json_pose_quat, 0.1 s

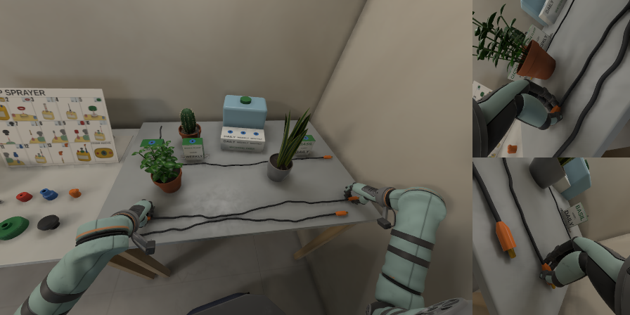R 354 -550 13, 9 -22 -97, 98 17 5, 9, tips 13 28 104, 19 50 105, 4 49 105. L 456 159 13, 11 18 -98, -95 30 -6, 9, tips 14 -30 103, 20 -51 105, 6 -52 105. Base. Head -16 34. Camera 197 -25 518, 65 -23 -72, -27 -96 6
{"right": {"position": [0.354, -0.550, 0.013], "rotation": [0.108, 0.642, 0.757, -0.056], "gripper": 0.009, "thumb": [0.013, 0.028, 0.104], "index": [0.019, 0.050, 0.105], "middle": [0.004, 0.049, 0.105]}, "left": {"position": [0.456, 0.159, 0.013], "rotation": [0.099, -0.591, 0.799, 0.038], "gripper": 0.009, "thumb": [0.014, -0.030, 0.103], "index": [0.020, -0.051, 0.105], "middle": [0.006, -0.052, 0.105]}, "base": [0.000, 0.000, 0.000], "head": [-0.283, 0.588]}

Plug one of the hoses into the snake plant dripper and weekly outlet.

{"right": {"position": [0.354, -0.551, 0.019], "rotation": [0.106, 0.648, 0.753, -0.048], "gripper": 0.000, "thumb": [0.015, 0.050, 0.095], "index": [0.018, 0.039, 0.101], "middle": [0.004, 0.039, 0.100]}, "left": {"position": [0.457, 0.160, 0.018], "rotation": [0.093, -0.594, 0.799, 0.032], "gripper": 0.000, "thumb": [0.016, -0.049, 0.095], "index": [0.018, -0.041, 0.101], "middle": [0.005, -0.041, 0.100]}}
